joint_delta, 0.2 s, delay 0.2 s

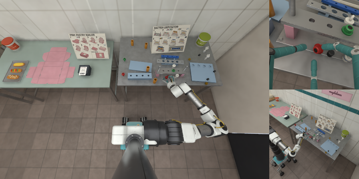R joints -3 68 -12 118 -148 46 -34, 556 -353 74, 76 2 -65, -14 -97 -19, 40, tips 0 -27 200, 23 13 199, -23 13 199. Torso joints 447. Base. Head 0 69. Camera 34 -11 1096, 36 1 -93, 0 -100 -1

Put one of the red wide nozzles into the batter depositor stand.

R565502424511457554347501t500500500i500500500m500500500 B500500500
